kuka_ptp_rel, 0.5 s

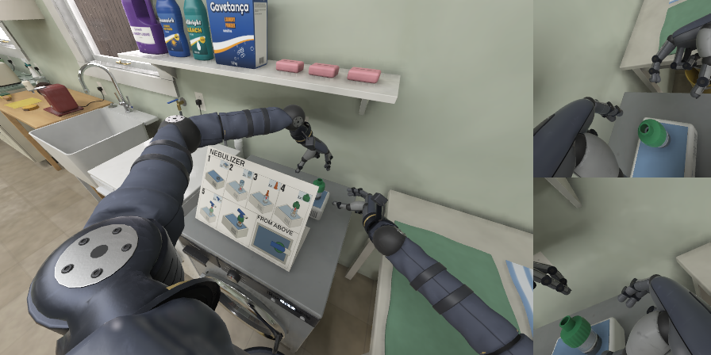R joints 57 12 -80 79 5 -30 132, 626 156 149, 16 88 -45, 98 -17 0, 69, tips 15 5 124, 24 88 125, 6 88 125, -10 40 65, -21 39 58. L joints 86 55 -88 82 91 -54 -8, 632 294 202, -4 4 -100, -83 56 5, 96, tips 15 12 123, 24 -106 124, 6 -106 125, -10 -40 63, -22 -40 58. Torso joints 779. Base. Head 42 42. Camera 112 56 647, 55 50 -67, 67 -74 0

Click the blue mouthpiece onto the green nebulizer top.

R: PTP_REL {A1 0.67, A2 2.47, A3 -0.13, A4 2.67, A5 1.30, A6 -0.34, A7 -0.29}
R: GRIP(69.1)
R: SET_ring({ring_x 0.0, ring_y -0.2, ring_z 1.1})
R: SET_little({little_x -0.4, little_y -0.2, little_z 1.1})
L: PTP_REL {A1 4.57, A2 -0.48, A3 -5.96, A4 7.34, A5 -26.44, A6 -13.13, A7 55.15}
L: SET_ring({ring_x 0.0, ring_y 0.0, ring_z 2.3})
L: SET_little({little_x 0.3, little_y 0.2, little_z 1.6})
SET_torso({t1 -2.6})
